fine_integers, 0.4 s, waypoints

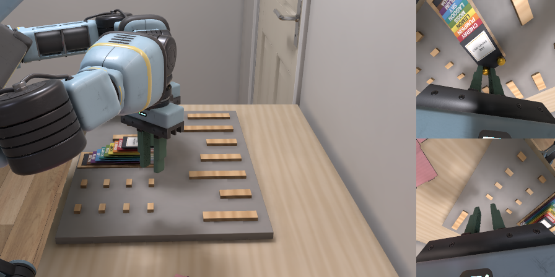R 484 -158 929, -1 -1 -100, -74 68 1, 23. L 495 40 884, 0 0 -100, 79 62 0, 15. Base. Camera 473 -1041 1410, 12 89 -44, 99 -12 3
48439,-15785,92946,12594,-28624,-1,2292,49471,4016,88412,13771,28211,-53,1498,0,0,0

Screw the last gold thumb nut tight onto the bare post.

48469,-15779,92925,12592,-28620,2,2235,49464,4011,88410,16980,26403,-84,912,-3,4,0
